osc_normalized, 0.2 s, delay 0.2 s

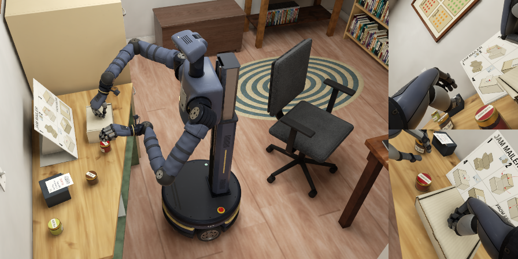R 543 -151 102, -12 -7 -99, 86 49 -14, 0, tips 14 43 124, 21 50 126, 4 49 125, -13 51 122, -28 53 110. L 545 60 131, 85 11 -52, -52 -7 -85, 22, tips 15 -29 124, 21 -65 125, 4 -66 125, -13 -66 122, -28 -68 109. Base. Camera 412 1488 1513, -17 -70 -69, -98 22 1

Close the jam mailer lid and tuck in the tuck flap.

[0.000, 0.000, 0.000, 0.000, 0.000, 0.000, 1.00, -0.007, -0.073, 0.029, 0.006, 0.040, 0.016, 0.001, 0.021, 0.010, 0.000, 0.000, 0.000, 0.000, 0.000, 0.000, 0.245, 0.308, -0.049, -0.003, 0.017, 0.081, 0.54, 0.000, 0.000, 0.000, 0.000, 0.000, 0.000, 0.000, 0.000, 0.000, 0.000, 0.000, 0.000, 0.000, 0.000, 0.000, 0.000, 0.000, 0.000]
